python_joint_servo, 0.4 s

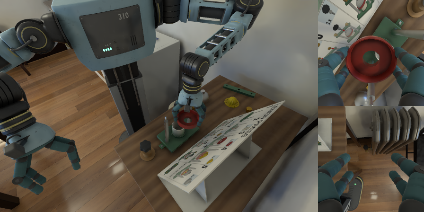R joints 12 76 -10 136 -116 77 -53, 444 -277 260, 49 10 -86, 20 -98 0, 69, tips 19 -43 131, 19 42 131, -19 43 131, -19 -42 131. L joints 85 56 -103 128 -107 72 -57, 380 150 152, 10 -8 -99, -67 -74 -1, 74, tips 19 45 131, 19 -45 132, -19 -45 132, -19 46 132. Torso joints 771. Base. Camera 677 -77 620, -64 23 -73, 42 91 -7
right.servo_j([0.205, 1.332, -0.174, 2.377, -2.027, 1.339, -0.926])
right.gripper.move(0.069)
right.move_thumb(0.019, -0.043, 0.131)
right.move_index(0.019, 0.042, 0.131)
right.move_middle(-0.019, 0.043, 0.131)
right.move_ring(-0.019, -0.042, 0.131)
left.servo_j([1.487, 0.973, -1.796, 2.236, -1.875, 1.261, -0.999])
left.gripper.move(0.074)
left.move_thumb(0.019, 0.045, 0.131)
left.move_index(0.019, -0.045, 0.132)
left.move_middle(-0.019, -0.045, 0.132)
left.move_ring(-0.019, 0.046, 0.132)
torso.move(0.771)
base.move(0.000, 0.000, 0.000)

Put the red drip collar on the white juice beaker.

right.servo_j([0.204, 1.332, -0.174, 2.376, -2.026, 1.338, -0.927])
right.move_index(0.019, 0.043, 0.131)
right.move_ring(-0.019, -0.043, 0.131)
left.servo_j([1.408, 0.907, -1.852, 2.294, -2.023, 1.240, -0.840])
left.gripper.move(0.059)
left.move_thumb(0.019, 0.037, 0.132)
left.move_index(0.019, -0.029, 0.132)
left.move_middle(-0.019, -0.030, 0.132)
left.move_ring(-0.019, 0.029, 0.132)
